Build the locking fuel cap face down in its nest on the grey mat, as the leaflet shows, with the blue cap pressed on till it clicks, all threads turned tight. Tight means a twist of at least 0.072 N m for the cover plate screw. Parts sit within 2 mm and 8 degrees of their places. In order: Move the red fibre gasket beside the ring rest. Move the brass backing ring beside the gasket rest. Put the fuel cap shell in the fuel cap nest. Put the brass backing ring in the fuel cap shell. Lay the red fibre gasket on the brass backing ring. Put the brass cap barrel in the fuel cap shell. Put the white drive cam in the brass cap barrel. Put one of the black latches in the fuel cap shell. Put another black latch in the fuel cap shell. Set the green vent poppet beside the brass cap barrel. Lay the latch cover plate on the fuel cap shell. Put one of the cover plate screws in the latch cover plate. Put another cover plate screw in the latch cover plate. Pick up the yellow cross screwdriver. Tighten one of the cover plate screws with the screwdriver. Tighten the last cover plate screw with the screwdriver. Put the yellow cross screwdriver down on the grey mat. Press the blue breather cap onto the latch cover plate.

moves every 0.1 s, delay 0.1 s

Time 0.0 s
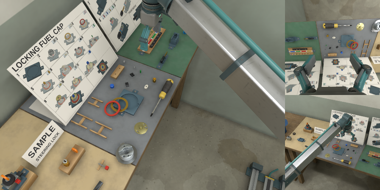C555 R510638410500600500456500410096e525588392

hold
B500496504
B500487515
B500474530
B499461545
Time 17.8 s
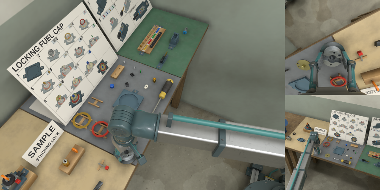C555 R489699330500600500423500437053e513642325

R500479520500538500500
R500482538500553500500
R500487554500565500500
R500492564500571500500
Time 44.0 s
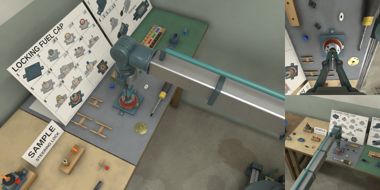C555 R488686388501600501590500457003e510630376

R500519499
R500513499
R500508500
hold
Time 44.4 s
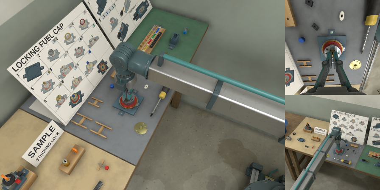C555 R488691388502600503590499456003e509635375

hold
hold
hold
R500500500500500500510
R500500500500500500507
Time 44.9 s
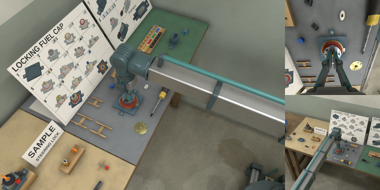C555 R488692388502600504590499456003e509636375

hold
hold
hold
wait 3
R503491503
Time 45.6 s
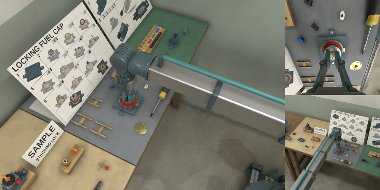C555 R488692388502600504590500456013e509636375

R508483508
R521482523499501501500
R534488537498502501511
R545499548498502501500
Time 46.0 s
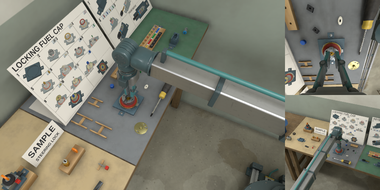C555 R491688391502600503590500456013e511633377

R547508550498502501500
R539518541498502501500
R526524528499502501500
R514524516
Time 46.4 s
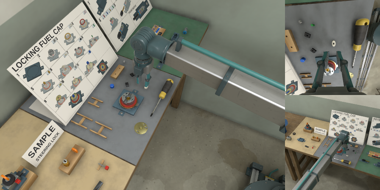C555 R505690406501600501589500454024e524634390

R506519507500501501500
R503512503
R501507501
hold
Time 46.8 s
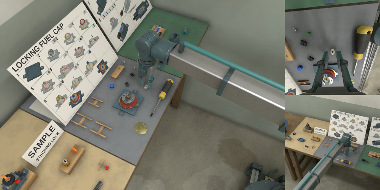C555 R507696408500600500588500453024e528639394

hold
hold
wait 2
R500508500500501499500
R500515500500501498500
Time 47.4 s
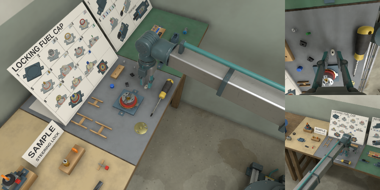C555 R507697408500600500588501453024e528640394

R500516500
hold
hold
hold
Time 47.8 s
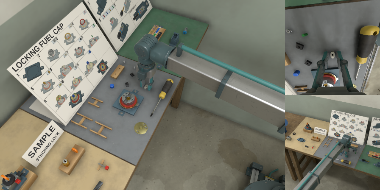C555 R507701408501600500588499452024e527644394

R500500500500500500483
hold
hold
hold
